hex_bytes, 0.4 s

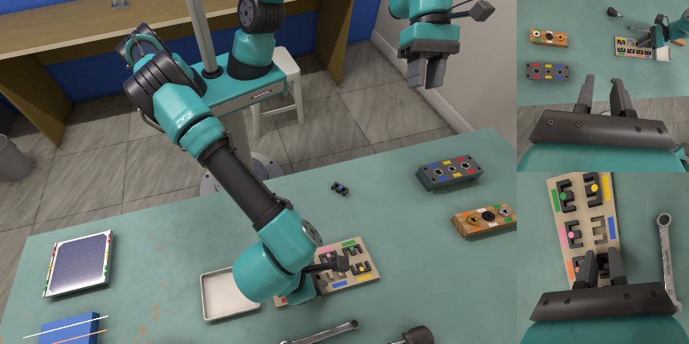R 66 629 167, 54 83 13, 24 0 -97, 20. L 305 373 479, -7 68 -73, -98 -17 -6, 28. Camera 663, -7 80 59, 100 9 0

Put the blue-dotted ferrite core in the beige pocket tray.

82E8007BB800800800A0F800800800800800800B40
